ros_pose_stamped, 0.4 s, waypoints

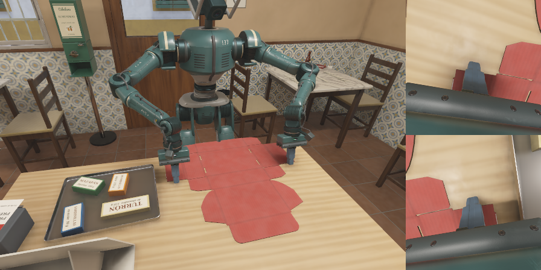R 575 -239 874, 29 1 -96, 3 -100 0, 0. L 559 246 874, 27 1 -96, 3 -100 0, 0. Base. Camera 1209 -271 1474, -83 17 -54, 20 98 1
right_pose: {position: {x: 0.5751, y: -0.2389, z: 0.8744}, orientation: {x: -0.989, y: -0.015, z: -0.146, w: 0.003}}
right_gripper: {position: 0.0000}
left_pose: {position: {x: 0.5586, y: 0.2458, z: 0.8743}, orientation: {x: -0.990, y: -0.015, z: -0.137, w: 0.002}}
left_gripper: {position: 0.0000}
base: {forward: 0.0000, left: 0.0000, turn_left: 0.000}

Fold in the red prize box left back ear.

right_pose: {position: {x: 0.5481, y: -0.2356, z: 0.8695}, orientation: {x: -0.991, y: -0.019, z: -0.136, w: 0.005}}
left_pose: {position: {x: 0.5271, y: 0.2488, z: 0.8704}, orientation: {x: -0.991, y: -0.020, z: -0.133, w: 0.002}}
base: {forward: 0.0003, left: 0.0000, turn_left: 0.000}
